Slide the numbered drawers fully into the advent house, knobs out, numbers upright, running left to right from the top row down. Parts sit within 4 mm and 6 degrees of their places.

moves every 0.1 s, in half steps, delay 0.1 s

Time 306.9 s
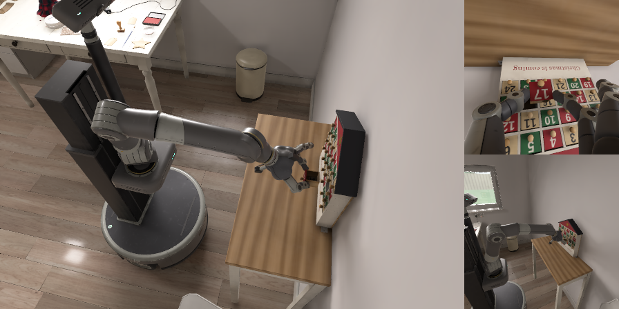C554 R559719386572569508504485599041t500466676i530608670m500531678r470608670e412658391

R522496484500496500500
hold
hold
R500500500
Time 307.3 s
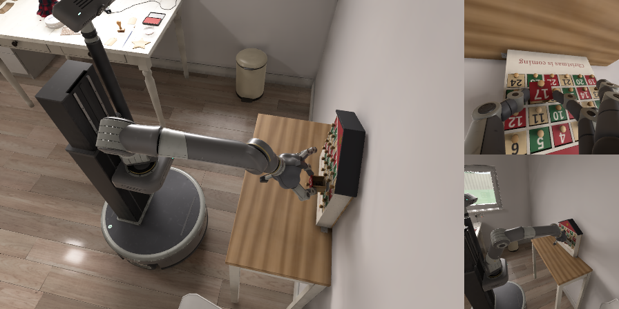C554 R563718381572569512498485599041t500466676i530608670m500531678r470608670e415663384

hold
R502500499m500495499
R504500499502498499500i500501499m500496499r500501499
R509502497i500502498r500502499
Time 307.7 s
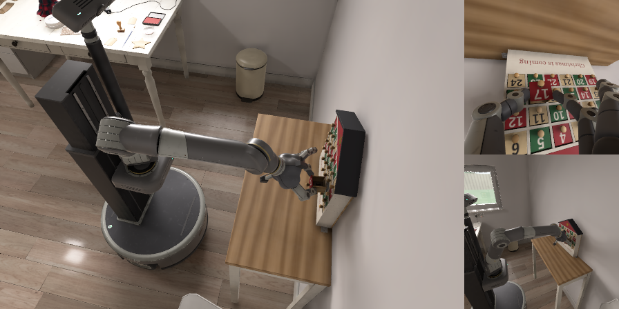C554 R563718381572568512498485599041t500466676i530608670m500531678r470608670e415663384

R514502491t500503500i500503498r500503498
R519500493500502500500i500503498r500503498
R523502498500510500500i500503498m500496499r500502498
R525502506500514500500r500502498
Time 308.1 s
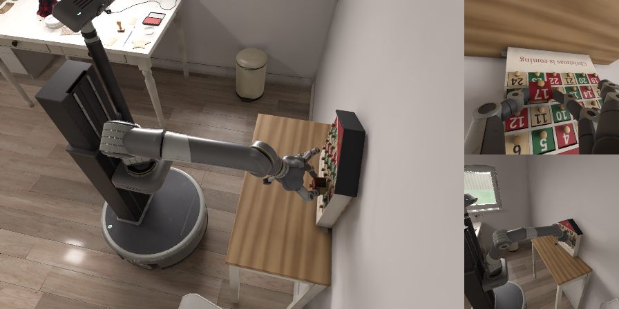C554 R566718379572568513498484599041t500466676i530611668m500531678r470611668e418665382

R523498505499514498500i500502499
R518500502499512498500
R515500501
R510500499500502500500i500501499r500502499
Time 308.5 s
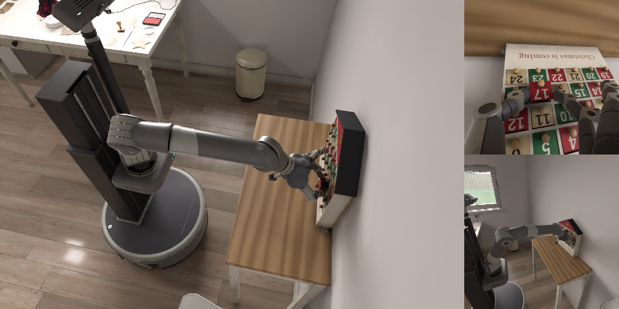C554 R571718380573568506508484598041t500466676i530613666m500531678r470612666e423663387

hold
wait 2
Rt500502500m500498500
Rt500501500m500499500
Rt500499500m500501500
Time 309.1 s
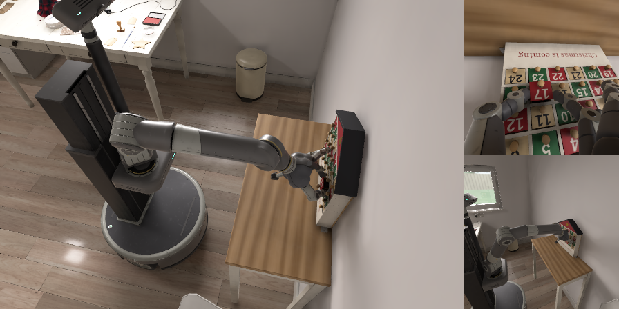C554 R572718380573568505509484598042t500466676i530614665m500531678r470614665e424663388

Rt500497500m500502500
Rt500495500m500504500
hold
Rt500495500
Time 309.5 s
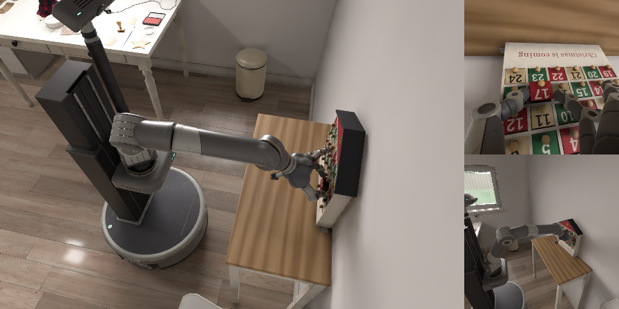C554 R572718380573568505509484598047t500464676i530614665m500534679r470614665e424663388

hold
Rt500496500
hold
R497500499496500501500t500497500
R489500500493496505500
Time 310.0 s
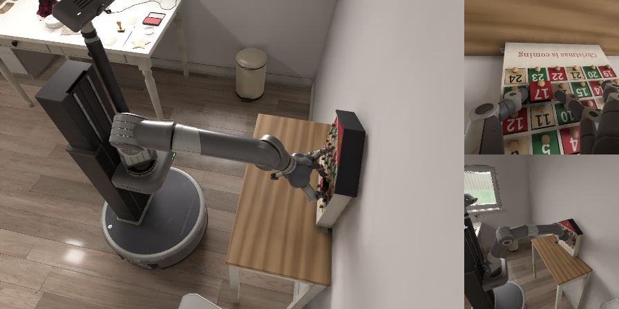C554 R572718380573568504509484598052t500461676i530614665m500536679r470614665e424663388

R478498504489490510500t500500501i500502499r500502499
R467498503484486514500t500502500i500506496r500506496
R467498514481486513500i500508494r500507494
R480498526486490509500i500507494r500506495
